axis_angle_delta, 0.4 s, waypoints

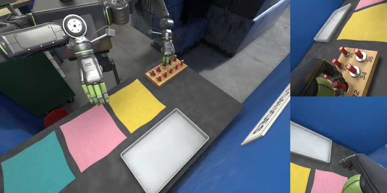R 424 45 273, 0 0 -100, 100 0 0, 96, tips 15 -12 123, 21 106 124, 4 106 125, -13 107 122, -28 104 102. L 171 444 73, 3 1 -100, -97 25 -3, 8, tips 15 -35 124, 23 -57 125, 6 -59 125, -11 -43 56, -22 -42 51. Base. Camera 790 97 705, -53 18 -83, 34 94 -1

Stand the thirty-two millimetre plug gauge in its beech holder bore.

right position: 0.0 0.0 0.0
left position: 0.0 0.0 -0.3; gripper: 0.0; thumb: 0.0 -1.8 -0.6; index: -0.2 0.8 -0.3; middle: 0.0 1.1 -0.5; ring: 0.0 0.0 0.0; little: 0.1 0.1 0.1
base: 0.0 0.0 0.0
